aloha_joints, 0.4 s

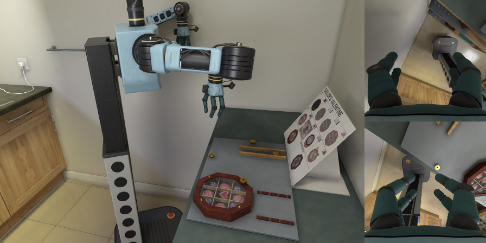R joints 90 45 -104 129 -94 80 -11, 323 -117 202, -8 0 -100, 8 -100 -1, 37, tips 19 -27 131, 19 26 131, -19 26 131, -19 -26 131. L joints 110 94 -86 130 -76 109 -52, 322 359 376, 0 0 -100, 0 -100 0, 106, tips 19 61 131, 19 -61 131, -19 -61 131, -19 61 131. Torso joints 840. Base. Camera -32 -1072 662, 20 87 -44, 97 -24 -4
[1.915, 1.644, -1.508, 2.263, -1.323, 1.899, -0.908, 0.95, 0.019, 0.061, 0.131, 0.019, -0.061, 0.131, -0.019, -0.061, 0.131, -0.019, 0.061, 0.131, 1.578, 0.790, -1.813, 2.255, -1.643, 1.391, -0.189, 0.33, 0.019, -0.027, 0.131, 0.019, 0.026, 0.131, -0.019, 0.026, 0.131, -0.019, -0.026, 0.131, 0.840, 0.000, 0.000, 0.000]

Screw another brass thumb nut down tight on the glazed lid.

[1.918, 1.640, -1.505, 2.259, -1.320, 1.904, -0.907, 0.95, 0.019, 0.061, 0.131, 0.019, -0.061, 0.131, -0.019, -0.061, 0.131, -0.019, 0.061, 0.131, 1.464, 0.951, -2.031, 2.316, -1.933, 1.278, -0.684, 0.32, 0.019, -0.026, 0.131, 0.019, 0.026, 0.131, -0.019, 0.026, 0.132, -0.019, -0.026, 0.132, 0.839, 0.000, 0.000, 0.000]
